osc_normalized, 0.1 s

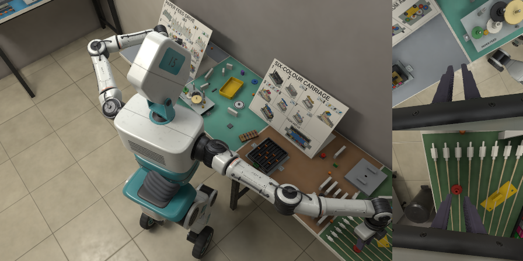R 72 -867 866, -10 -17 -98, 86 -51 0, 27. L 470 260 937, 0 0 -100, -69 -72 0, 19. Base. Camera -494 -524 2150, 47 31 -82, 48 -87 -6

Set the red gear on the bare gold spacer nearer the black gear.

[-0.011, -0.003, -0.059, 0.000, 0.000, 0.000, 0.58, 0.000, 0.000, 0.000, 0.000, 0.000, 0.000, 0.71, 0.000, 0.000, 0.000]
